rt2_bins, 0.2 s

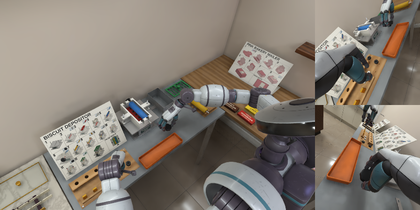R 611 -92 921, 2 9 -100, 20 97 9, 48, tips 21 21 153, 34 90 154, 9 90 154. L 523 332 993, 0 0 -100, -79 61 -1, 11, tips 21 -36 153, 23 -80 155, 9 -54 93. Base. Camera 27 564 2052, 50 -47 -73, -66 -75 4

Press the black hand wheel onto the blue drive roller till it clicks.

0 123 131 140 156 122 131 183 128 128 128 128 128 128 128 128 128 128 128 128 128 128 128 231 128 128 128 128 128 128 128 128 128 128 128 128
